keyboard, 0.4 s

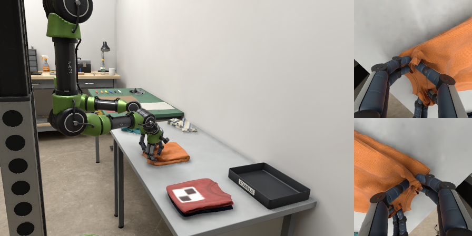R -79 543 1217, 3 100 7, -58 8 -81, 11, tips 0 -14 144, 12 14 146, -12 14 146. L -118 544 1322, 7 100 -3, 99 -7 -12, 9, tips 0 13 144, 12 -13 146, -12 -12 146. Base. Camera 1372, 1 27 96, 100 -5 0

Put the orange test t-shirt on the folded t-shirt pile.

R> a4 s4 z20 thumb 0 -6 0 index 0 6 0 middle 0 6 0 L> a5 r1 z20 thumb 0 6 0 index 0 -6 0 middle 0 -6 0
